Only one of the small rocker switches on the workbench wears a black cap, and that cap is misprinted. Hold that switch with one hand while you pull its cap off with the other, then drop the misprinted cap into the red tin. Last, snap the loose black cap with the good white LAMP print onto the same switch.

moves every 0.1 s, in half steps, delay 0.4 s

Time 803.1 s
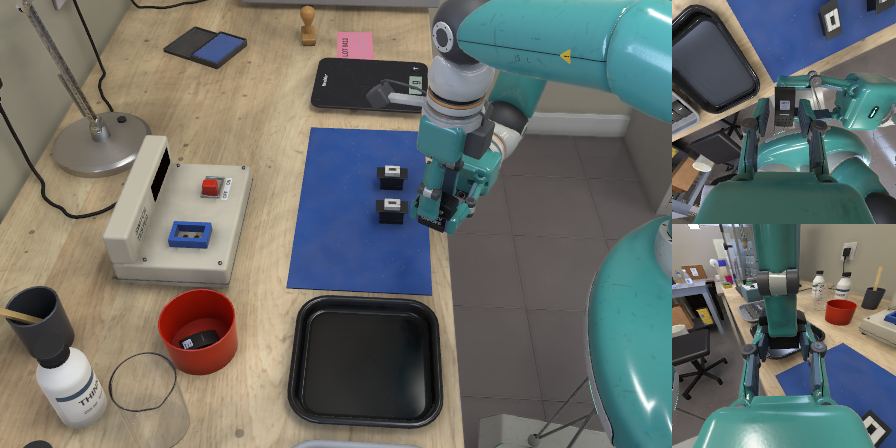C546 R533650400447500415415500553038e589584463 L533642399498600499554502584038e575567343

hold
hold
L500494500
L500492500
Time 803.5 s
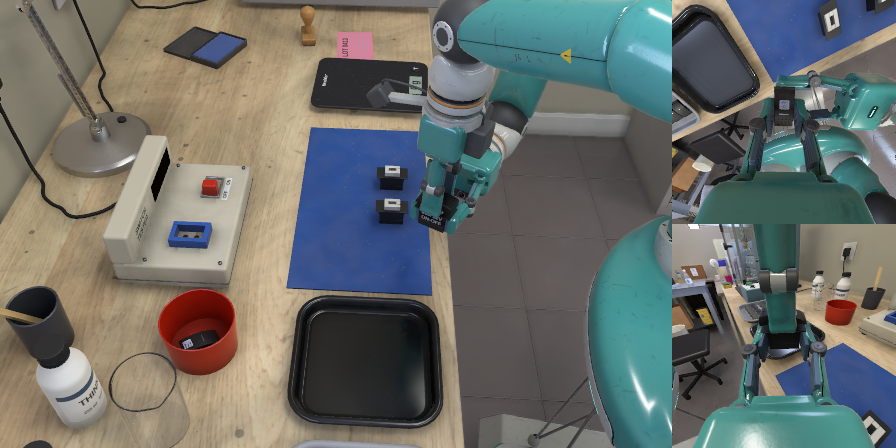C546 R533650400447500415415500553038e589584463 L533642399498600499554502584024e575567343

L500492500
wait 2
L502496500
R502500499500498500528 L502498500
hold
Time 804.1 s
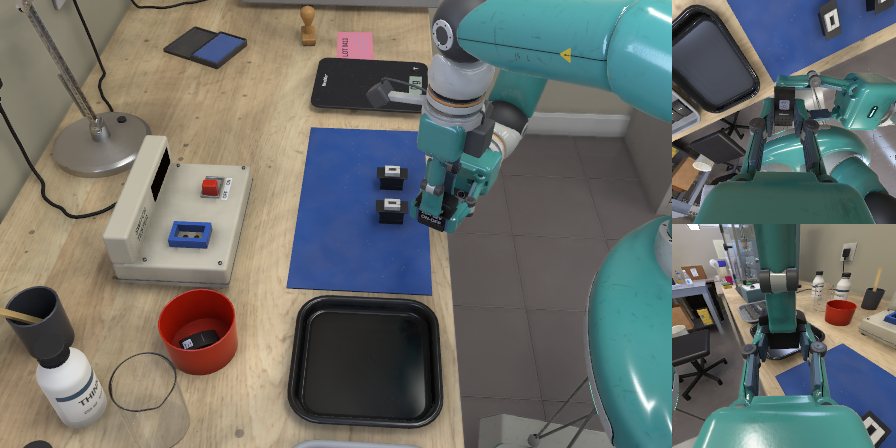C546 R533650400447499415415500553038e590584463 L533641399498600499554502584024e575567343

hold
hold
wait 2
R503498503
R514498520
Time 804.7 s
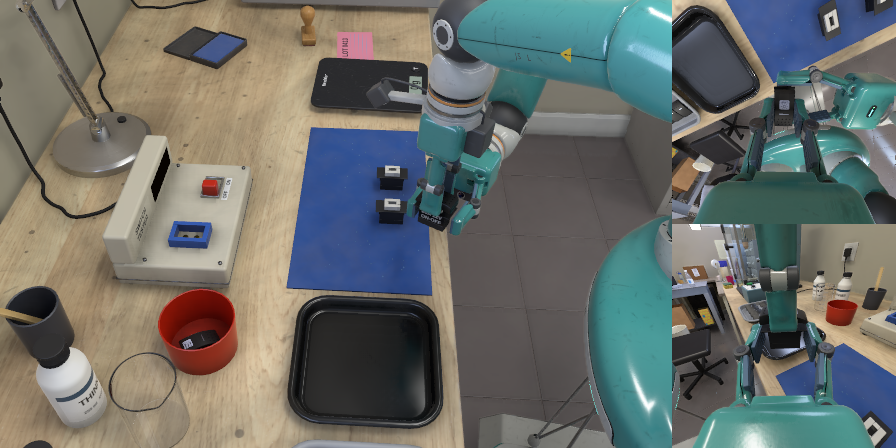C546 R533650400448499415415500552063e589584463 L533641399498600499554502584024e575567343

R527498542 L500498498
R543496568 L489498487
R553496585 L475500477500506502500
R547498576 L463506484502530500500
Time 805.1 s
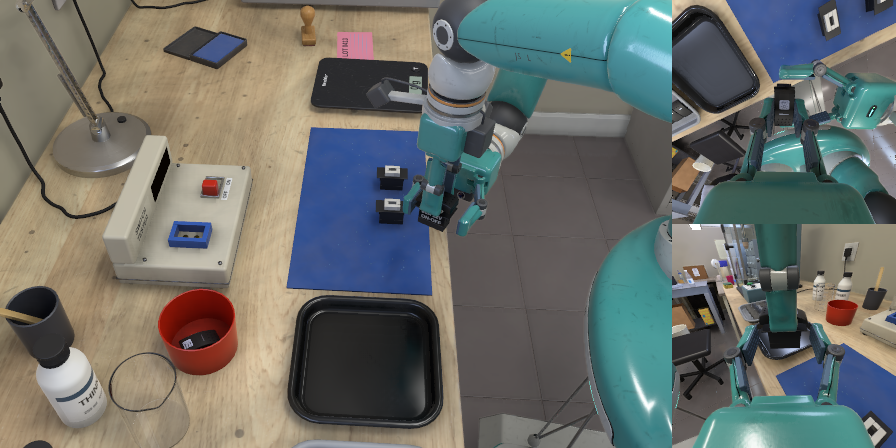C546 R534650401448499415415500552066e590584464 L533641399498600499554502584024e575567343

R534498552500500500500 L457508498500554500500
R516498527 L457510506500568500500
R504498507 L462510511500574500500
L466510512500576500500
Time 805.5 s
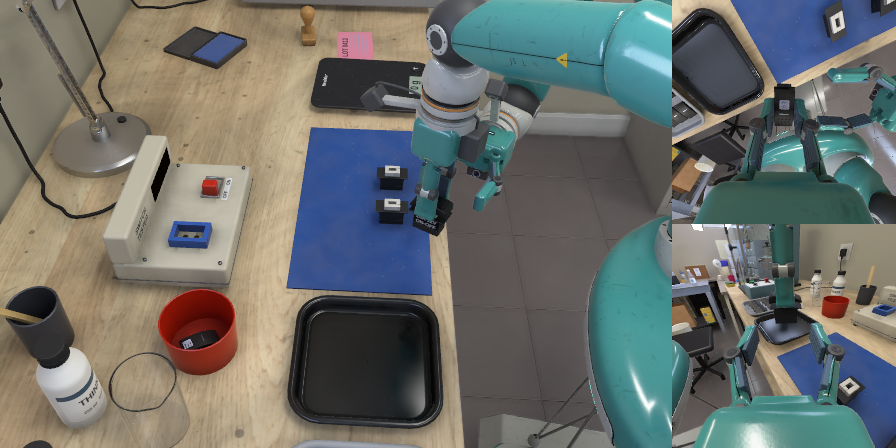C546 R543650416447500415415500553066e601583472 L529642396497600500558502582024e573568342

L468510513502576500500
L470508511502576500500
L472508512500578500500
L472508512500578500500
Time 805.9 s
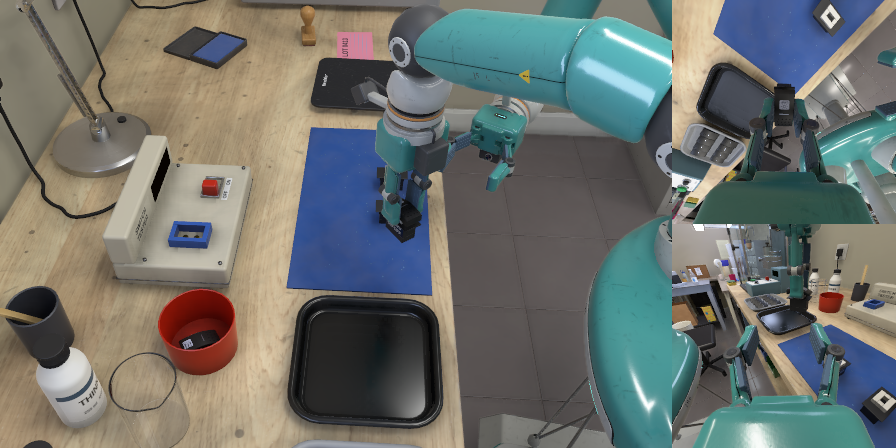C546 R546650421447500415415500553066e604583474 L520645398498600501591501542024e567574345

L472508512500576500500
L473506510500576500500
L473506510500576502500
L472508512500576502500
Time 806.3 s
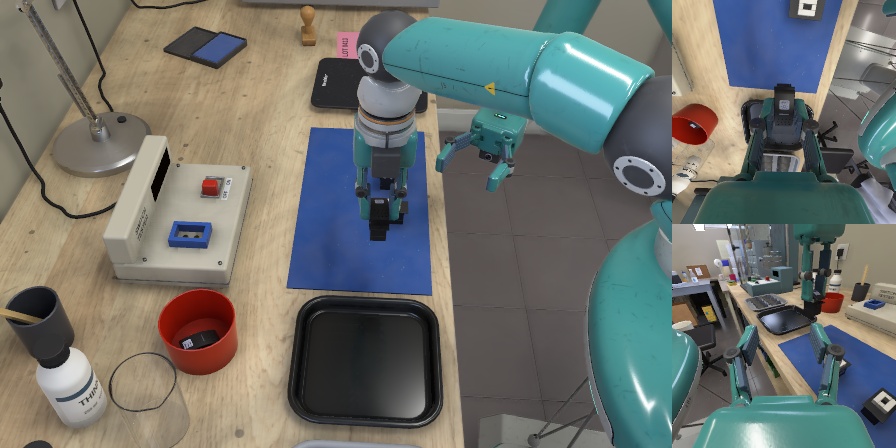C546 R546650421448500415415500552066e603583474 L513647401500600502599500484024e563580349

L472510512500576500500
L473514510500578500500
L475518510500578500500
L477522509500576500500
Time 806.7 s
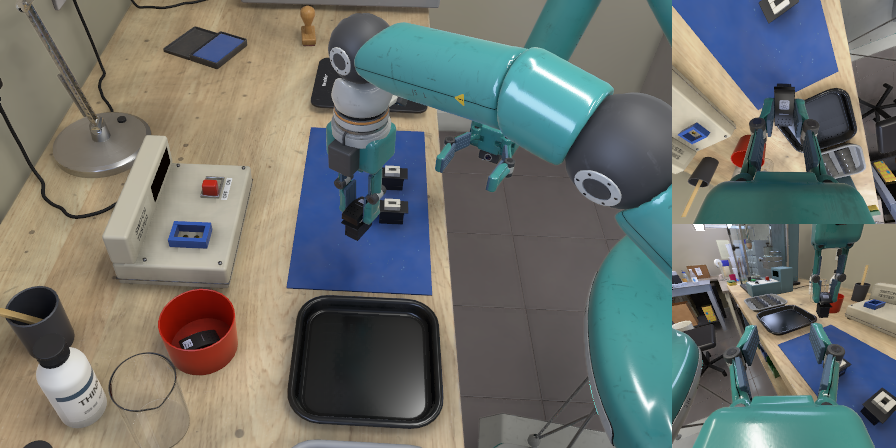C546 R546650421448500415415500552066e603583474 L507649403501600502579500438024e559585353

L479526509500576500500
L484532506500576500500
L488538505500572502500
L493540502500558502500
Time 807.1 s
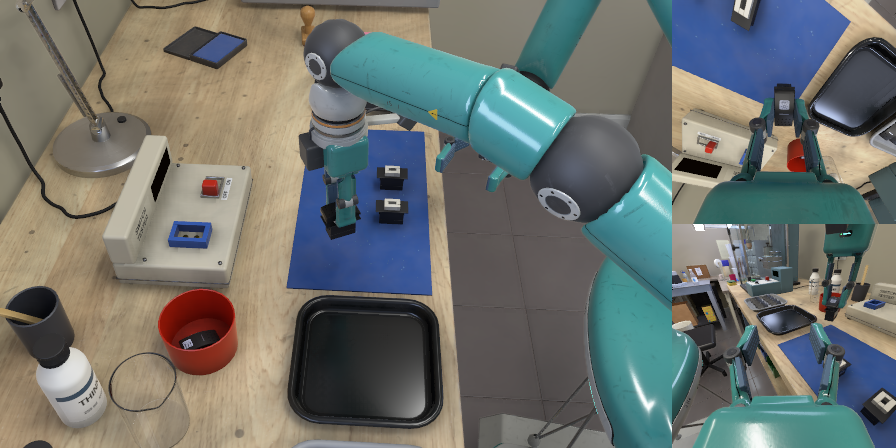C546 R546650421448500415415500552066e603583474 L500653405502600500524500403024e554598360

L498540501500540500500
L500534500500520500500
L500524500500506500500
L500510500
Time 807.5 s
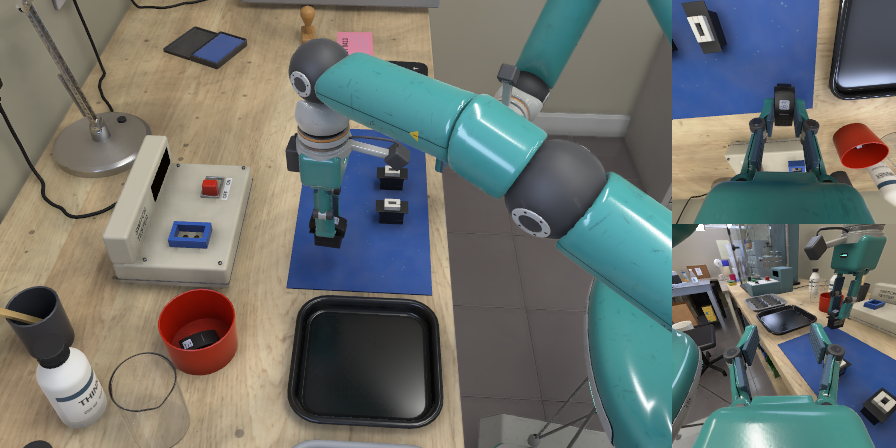C546 R546650421448500415415500552066e603583474 L497660407502600499475500403024e552605363

hold
hold
hold
hold
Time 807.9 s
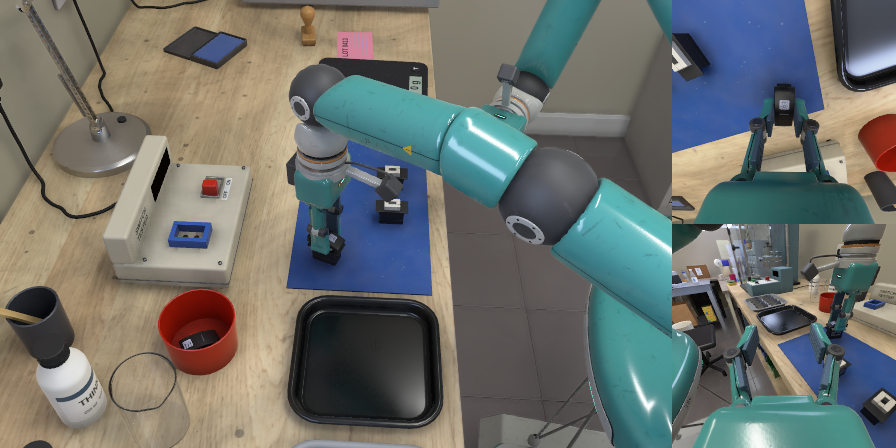C546 R546650421448500415415500552066e603583474 L497669407502600498457499410024e551607363

L502498500500500500522
hold
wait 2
L500498498
hold
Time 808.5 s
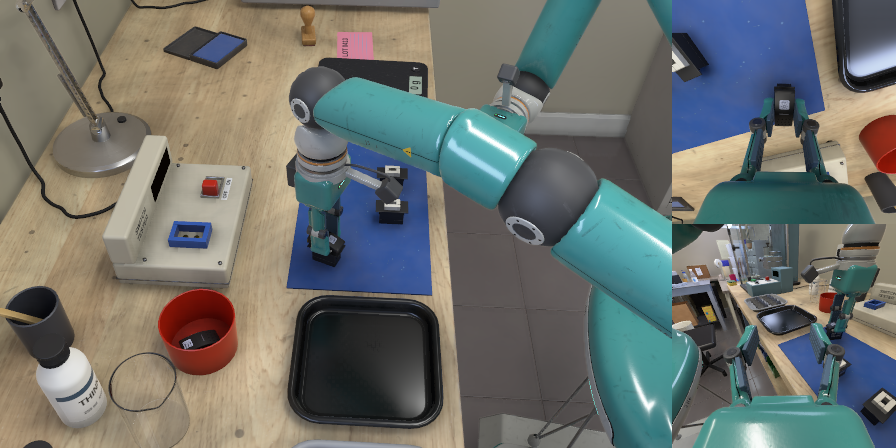C546 R546650421448499415415500552066e603583474 L497669407502600498457499410024e551607363

hold
hold
L502486500
L502468500
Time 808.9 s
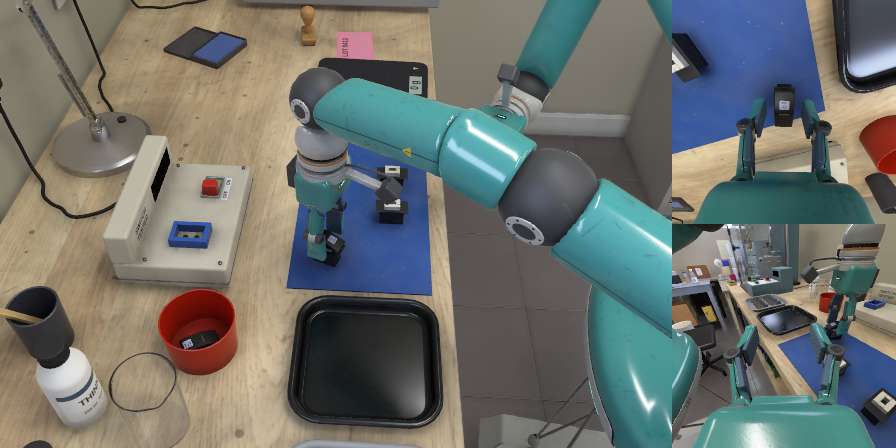C546 R546650421448499415415500552066e603583474 L497669407502600498457499410046e551607362

L507440498
L512412493501500502500
L517396488
L525394484501500502500
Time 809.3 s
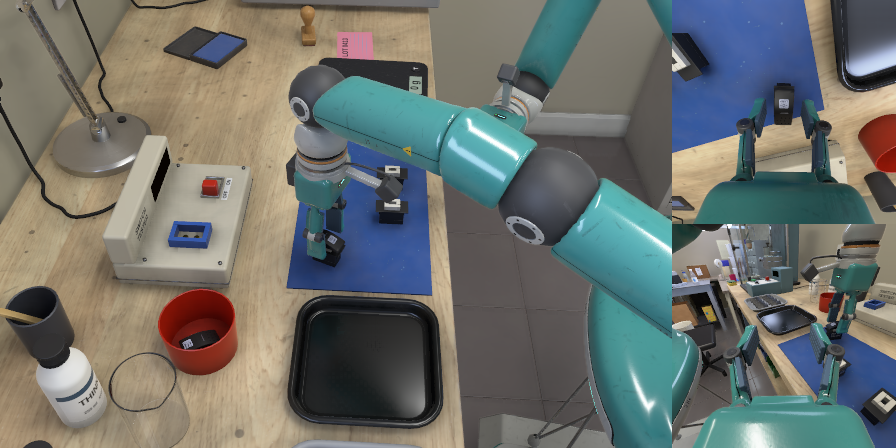C546 R546650421448500415415500552066e603583474 L497667407502600498457499410046e552607363

L525410484
L520436486502500500500
L510464492
L503484497
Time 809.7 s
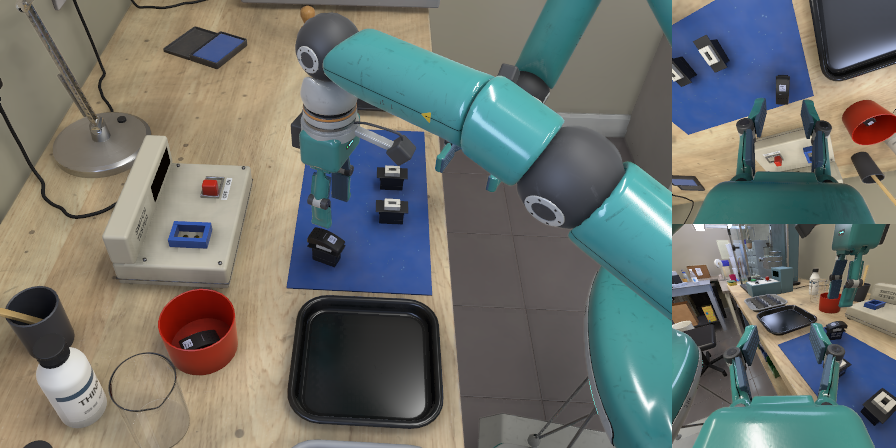C546 R546650421448499415415500552066e603583474 L500645404500600500457500410046e556596360

hold
L502498500
hold
hold
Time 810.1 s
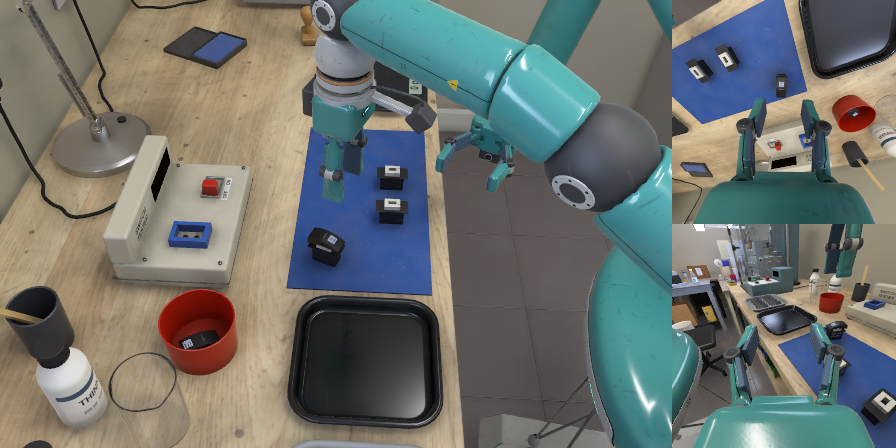C546 R546650421448499415415500552066e603583474 L503636402500600501457500410046e558591358

hold
hold
hold
hold
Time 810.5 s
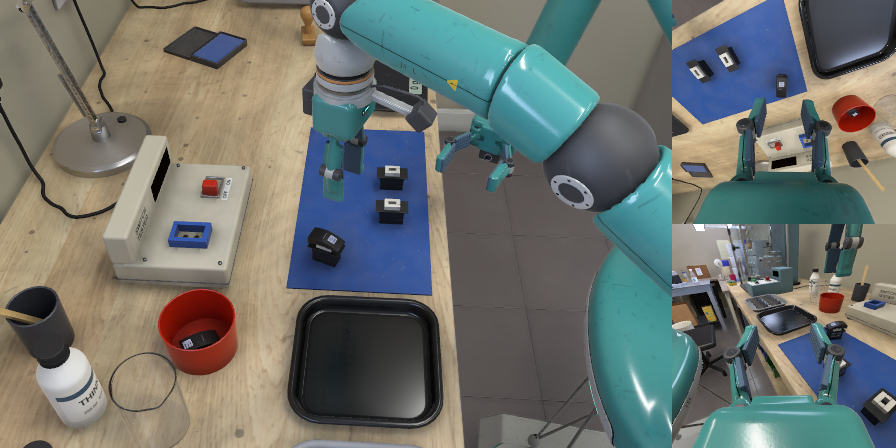C546 R546650421448499415415500552066e603583474 L503636403500600500457500410046e558591358

hold
hold
hold
hold
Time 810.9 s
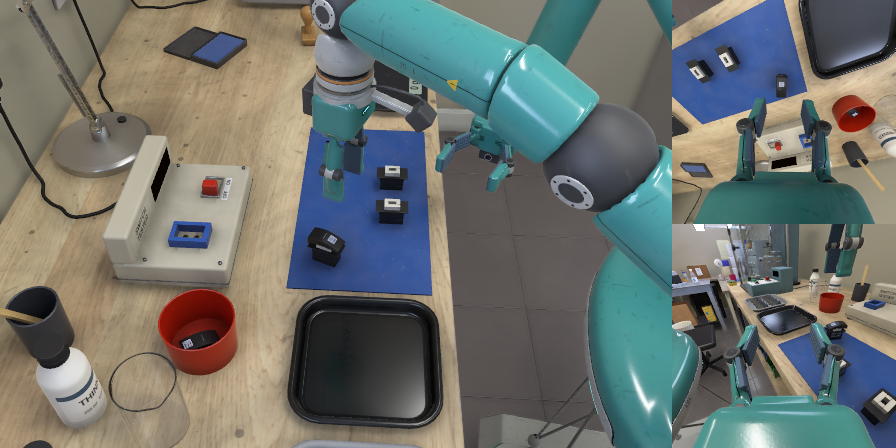C546 R546650421448499415415500552066e603583474 L503636403500600500457500410046e558591358

done
